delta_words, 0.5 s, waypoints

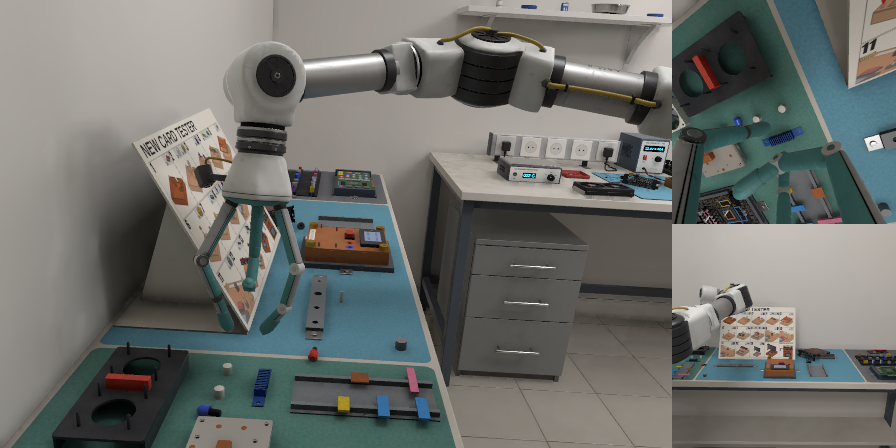R -89 325 607, -3 98 -22, 83 15 54, 48, tips 0 -25 199, -36 -21 140, -21 12 200. Base. Camera 398, 2 31 95, 100 -6 0

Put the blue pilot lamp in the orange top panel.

R left 23 down 19 near 71 tipnear 3 cw 13 tipright 3 close 1t500500501i500500500m501500499 B500500500
